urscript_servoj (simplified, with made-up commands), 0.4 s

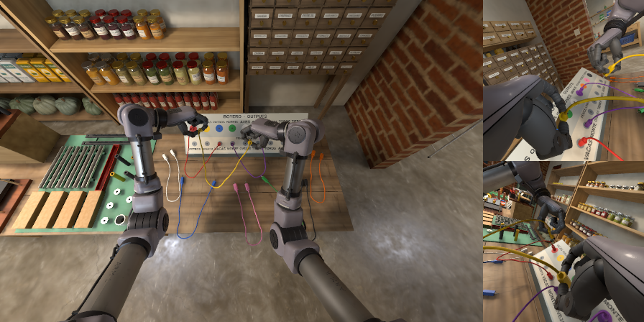R joints 31 -14 106 37 -100 -23, 559 -28 1029, 0 43 -90, 62 71 34, 2, tips 15 34 108, 22 57 109, 5 45 62, -12 43 56, -28 40 51. L joints 39 9 95 60 -94 -23, 607 151 1038, 0 -43 -90, -62 71 -34, 2, tips 15 -34 108, 22 -57 109, 5 -46 62, -12 -43 55, -28 -41 51. Torso joints 445. Base. Head 0 63. Camera 223 0 1538, 45 0 -89, 0 -100 0
right: servoj([0.5483, -0.2397, 1.8417, 0.6509, -1.7425, -0.3973])
right: rq_move(249)
right: set_thumb([0.015, 0.034, 0.108])
right: set_index([0.022, 0.057, 0.109])
right: set_middle([0.005, 0.045, 0.062])
right: set_ring([-0.012, 0.043, 0.056])
right: set_little([-0.028, 0.040, 0.051])
left: servoj([0.6753, 0.1575, 1.6521, 1.0413, -1.6484, -0.3949])
left: rq_move(248)
left: set_thumb([0.015, -0.034, 0.108])
left: set_index([0.022, -0.057, 0.109])
left: set_middle([0.005, -0.046, 0.062])
left: set_ring([-0.012, -0.043, 0.055])
left: set_little([-0.028, -0.041, 0.051])
set_torso([0.445])
set_base([0.000, 0.000, 0.0000])
set_head([-0.0013, 1.0985])

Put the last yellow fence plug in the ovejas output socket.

right: servoj([0.5762, -0.2276, 1.5835, 0.6416, -1.5448, -0.5567])
right: rq_move(255)
right: set_thumb([0.018, 0.045, 0.104])
right: set_index([0.021, 0.046, 0.102])
right: set_middle([0.005, 0.044, 0.063])
right: set_little([-0.028, 0.041, 0.050])
left: servoj([0.7256, 0.1498, 1.3912, 1.0380, -1.5313, -0.5924])
left: rq_move(255)
left: set_thumb([0.018, -0.044, 0.103])
left: set_index([0.021, -0.046, 0.102])
left: set_middle([0.005, -0.045, 0.063])
